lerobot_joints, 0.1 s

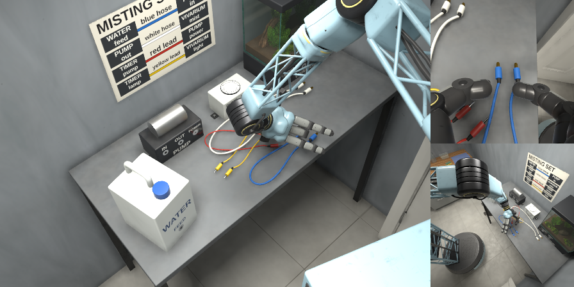R joints 15 83 33 90 72 -74 57, 754 -88 75, 20 -70 -68, -91 -39 14, 27, tips 0 -26 158, 30 122 159, 0 24 160, -30 122 159. Torso joints 782. Camera -18 392 1106, 61 -17 -78, -36 -93 -8
{"j1.pos": 15.4, "j2.pos": 83.2, "j3.pos": 32.6, "j4.pos": 90.3, "j5.pos": 71.9, "j6.pos": -74.2, "j7.pos": 57.0, "grip.pos": 18, "thumb_x.pos": 0.0, "thumb_y.pos": -26.1, "thumb_z.pos": 157.8, "index_x.pos": 30.3, "index_y.pos": 122.2, "index_z.pos": 159.2, "middle_x.pos": 0.0, "middle_y.pos": 23.9, "middle_z.pos": 159.8, "ring_x.pos": -30.3, "ring_y.pos": 122.2, "ring_z.pos": 159.2, "t1.pos": 781.5}

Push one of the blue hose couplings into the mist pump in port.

{"j1.pos": 16.5, "j2.pos": 85.3, "j3.pos": 30.6, "j4.pos": 88.3, "j5.pos": 68.7, "j6.pos": -71.2, "j7.pos": 57.1, "grip.pos": 18, "thumb_x.pos": 0.0, "thumb_y.pos": -26.0, "thumb_z.pos": 157.5, "index_x.pos": 30.3, "index_y.pos": 125.5, "index_z.pos": 156.0, "middle_x.pos": 0.0, "middle_y.pos": 24.0, "middle_z.pos": 159.7, "ring_x.pos": -30.3, "ring_y.pos": 125.5, "ring_z.pos": 156.0, "t1.pos": 781.5}
